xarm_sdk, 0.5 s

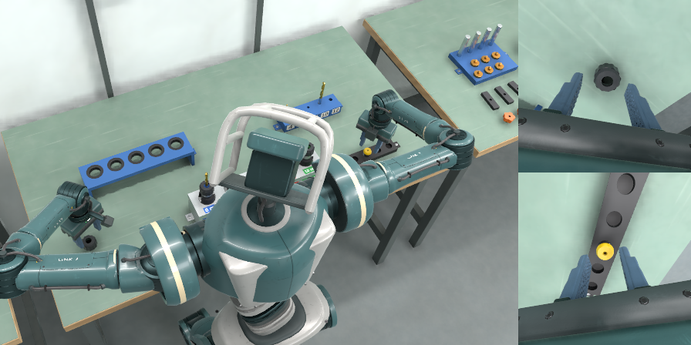R 318 -548 865, 0 0 -100, -86 -51 0, 39. L 379 346 854, 0 0 -100, -50 87 0, 58. Base. Camera -484 335 2307, 49 -29 -82, -44 -89 6
right.set_servo_cartesian([318.3, -547.6, 864.7, -179.8, 0.0, -59.5])
right.set_gripper_position(304)
left.set_servo_cartesian([378.8, 346.1, 854.0, -179.9, -0.2, -150.2])
left.set_gripper_position(450)
base.move(0.0, 0.0, 0.0)

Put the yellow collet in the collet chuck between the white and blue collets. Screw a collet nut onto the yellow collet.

right.set_servo_cartesian([316.7, -546.0, 843.8, -179.9, 0.0, -59.5])
right.set_gripper_position(140)
left.set_servo_cartesian([380.4, 352.4, 822.4, -180.0, -0.3, -150.2])
base.move(0.0, -0.1, 0.0)
